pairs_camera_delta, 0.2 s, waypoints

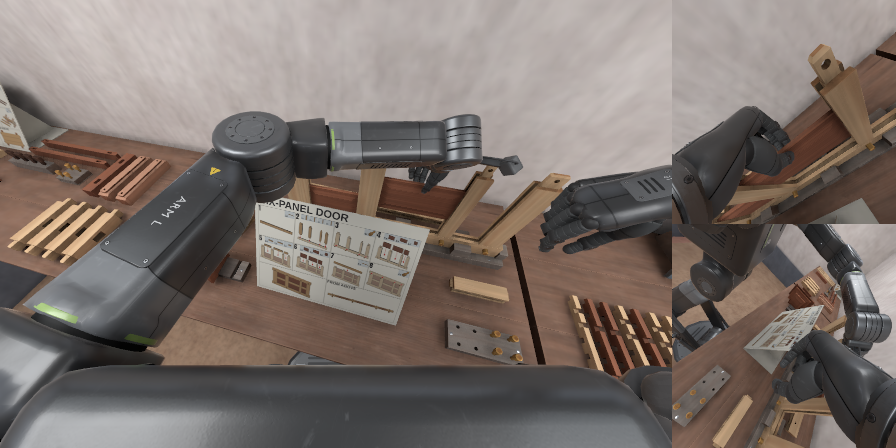R 347 35 347, 0 57 82, -100 -6 4, 11, tips 15 29 124, 15 65 125, 6 44 74, -10 40 66, -21 39 59. L 229 -98 571, -5 54 84, -32 79 -53, 4, tips 15 -35 124, 20 -54 125, 4 -55 124, -12 -52 121, -27 -53 109. Base. Head 0 55. Camera 672, 0 -57 -82

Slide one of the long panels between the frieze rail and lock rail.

R: position x=+0 y=+0 z=+0 rotation rx=+0.0 ry=+0.0 rz=+0.0 thumb thumb_x=+0 thumb_y=+0 thumb_z=+0 index index_x=+0 index_y=+0 index_z=+0 middle middle_x=+0 middle_y=+0 middle_z=+0 ring ring_x=+0 ring_y=+0 ring_z=+0 little little_x=+0 little_y=+0 little_z=+0 | L: position x=+0 y=+26 z=+35 rotation rx=+0.1 ry=+0.0 rz=+0.0 grip=-4 thumb thumb_x=-1 thumb_y=-18 thumb_z=-7 index index_x=+0 index_y=+12 index_z=-5 middle middle_x=+0 middle_y=+1 middle_z=+0 ring ring_x=+0 ring_y=+3 ring_z=-1 little little_x=+0 little_y=+0 little_z=+0 | base forward=+0 left=+0 turn_left=+0.0
